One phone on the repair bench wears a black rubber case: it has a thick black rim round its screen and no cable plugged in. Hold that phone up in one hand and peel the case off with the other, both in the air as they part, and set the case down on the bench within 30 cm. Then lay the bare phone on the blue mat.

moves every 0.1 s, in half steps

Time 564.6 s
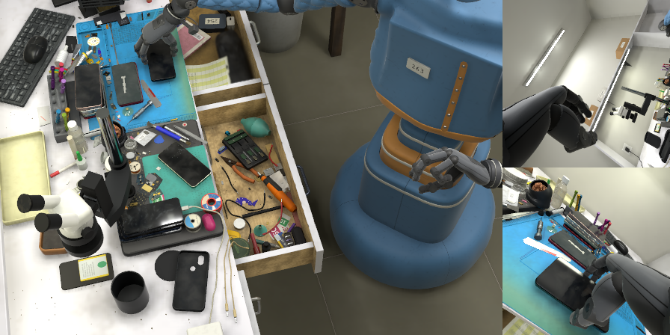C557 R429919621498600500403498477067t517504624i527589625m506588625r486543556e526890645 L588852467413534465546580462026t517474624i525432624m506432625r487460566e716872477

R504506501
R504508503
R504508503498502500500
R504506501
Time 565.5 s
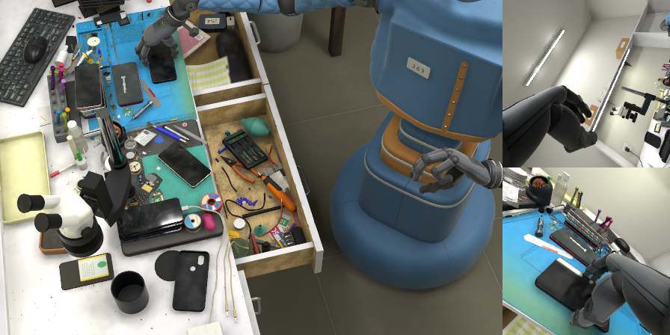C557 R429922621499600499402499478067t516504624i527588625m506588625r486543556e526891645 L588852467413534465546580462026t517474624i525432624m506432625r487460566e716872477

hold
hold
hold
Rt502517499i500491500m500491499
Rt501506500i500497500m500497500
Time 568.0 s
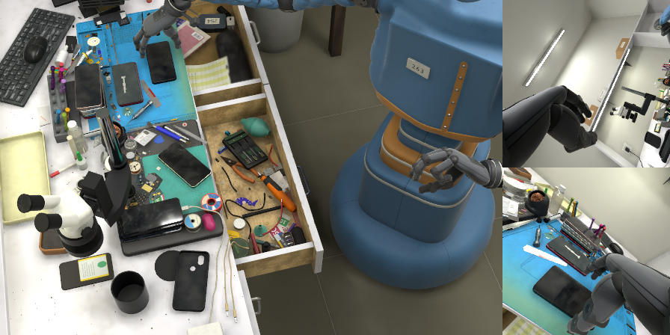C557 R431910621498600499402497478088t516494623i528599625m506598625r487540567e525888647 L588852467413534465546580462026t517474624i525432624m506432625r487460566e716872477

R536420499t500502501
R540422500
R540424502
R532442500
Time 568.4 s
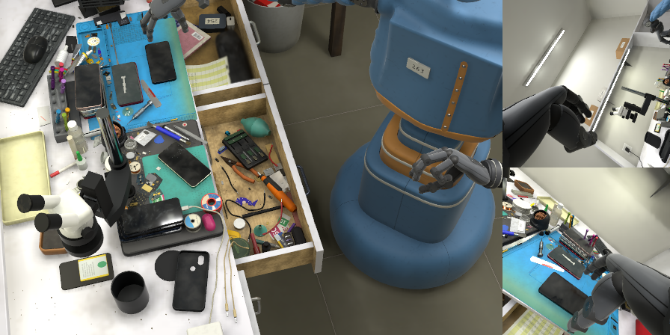C557 R439893621497600499402497478084t517496624i528597625m506597625r487540567e525886650 L588852467413534465546580462026t517474624i525432624m506432625r487460566e716872477

R520462499
R510480499
hold
R502496502
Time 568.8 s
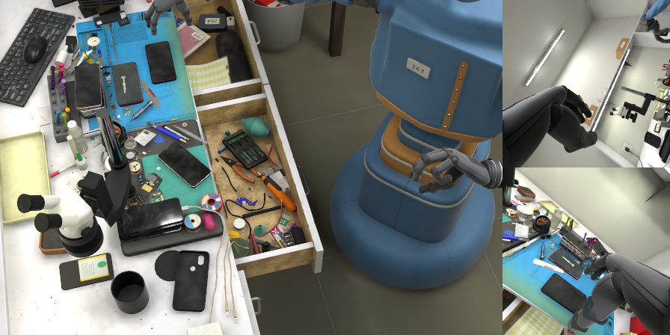C557 R441888621498600499402498478084t517496624i528597625m506597625r487540567e524885650 L588852467413534465546580462026t517474624i525432624m506432625r487460566e716872477

hold
hold
hold
hold
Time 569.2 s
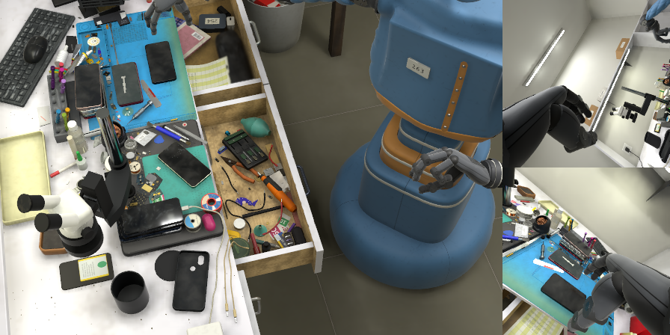C557 R441888621498600499402498478084t517496624i528597625m506597625r487540567e524885650 L588852467413534465546580462026t517474624i525432624m506432625r487460566e716872477

R502498500
hold
hold
hold
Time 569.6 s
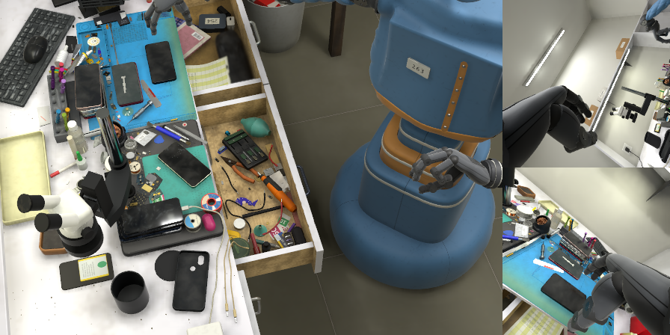C557 R441888621498600499402498478084t517496624i528597625m506597625r487540567e524885650 L588852467413534465546580462026t517474624i525432624m506432625r487460566e716872477

done
